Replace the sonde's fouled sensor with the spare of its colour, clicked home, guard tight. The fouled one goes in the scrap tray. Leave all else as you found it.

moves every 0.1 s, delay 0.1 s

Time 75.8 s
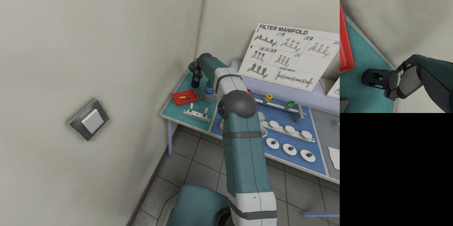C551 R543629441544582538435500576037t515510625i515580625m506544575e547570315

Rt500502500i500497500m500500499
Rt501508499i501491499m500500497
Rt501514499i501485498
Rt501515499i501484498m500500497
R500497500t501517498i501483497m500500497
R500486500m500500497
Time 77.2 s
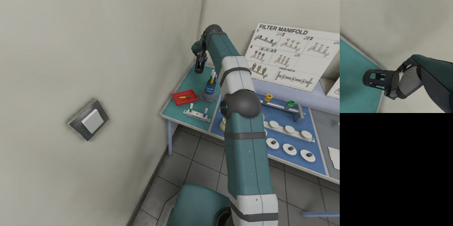C551 R545591438544582537435500576034t516512624i514578625m506544565e548566312

R519454470500503500500m500501498
R524469461500504500500
R526484456499504500500
R525494457499504500500
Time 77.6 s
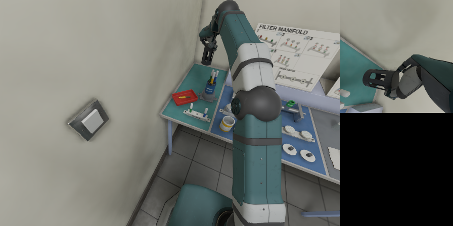C551 R553575425545582536438499579035t515512624i514578625m506545562e551549297

R520498465499503500500
R513505478499502500500
R508510488
R504508496500501500500
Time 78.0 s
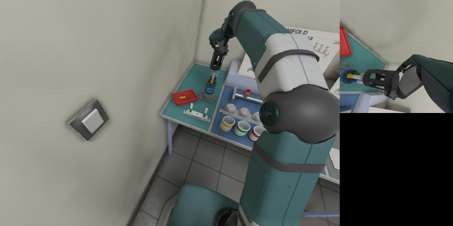C551 R560576413547582534442500581035t515512624i514578625m506545562e553541285

hold
hold
hold
R500507500
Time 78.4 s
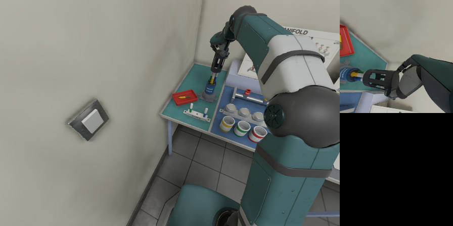C551 R561577412547582533442500581035t515512624i514578625m506545562e553541285

R499515499
R499523500
R500526500
R500528500
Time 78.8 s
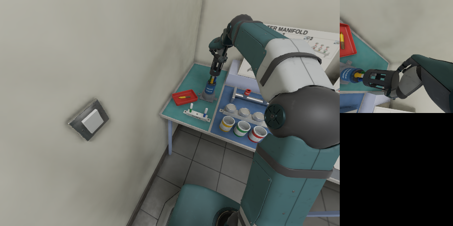C551 R561586412547582533442500581035t515512624i514578625m506545562e553541284

R500526499
R499522499
R500516500
R500509500
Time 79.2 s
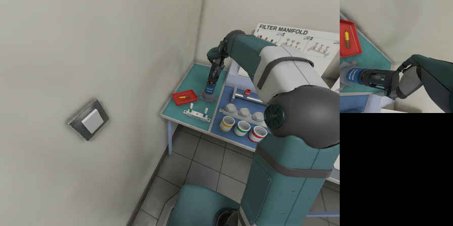C551 R561595412547582534442500581035t515512624i514578625m506545562e553541285

hold
hold
Rt499517498i503483498
R500500500
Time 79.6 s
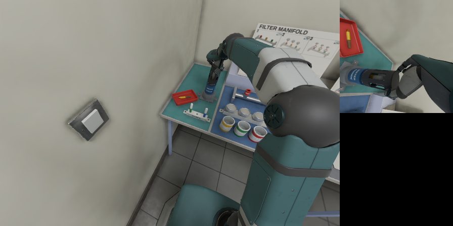C551 R561596412547582533442500581035t515512624i515578625m506545562e553541285

hold
R500501501
R500502501
R500503500
